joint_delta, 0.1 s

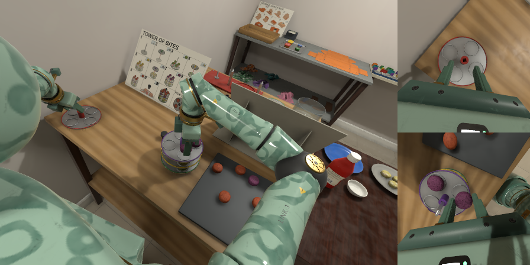R joints 101 27 -83 102 -129 121 100, 475 -88 150, 0 0 -100, -91 -41 0, 39. L joints 82 78 -82 117 78 -78 -98, 513 414 67, 49 13 -86, 24 -97 -1, 46. Torso joints 275. Base. Camera 98 -188 605, 70 13 -70, 34 -93 16

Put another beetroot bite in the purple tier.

R497425499446495496523499 B500500500
